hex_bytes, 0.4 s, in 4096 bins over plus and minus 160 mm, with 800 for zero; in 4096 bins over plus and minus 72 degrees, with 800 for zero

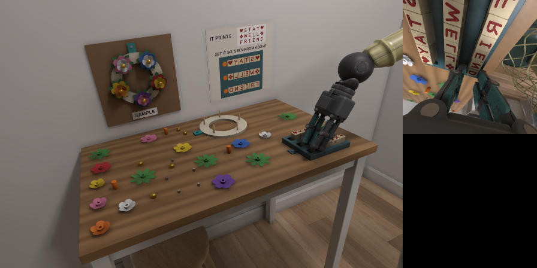R 306 403 668, -47 86 -20, 39 0 -92, 27. Base. Camera 1235, -4 46 89, 100 9 0

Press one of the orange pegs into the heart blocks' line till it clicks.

6ED7C07218028327FFC1F800800800
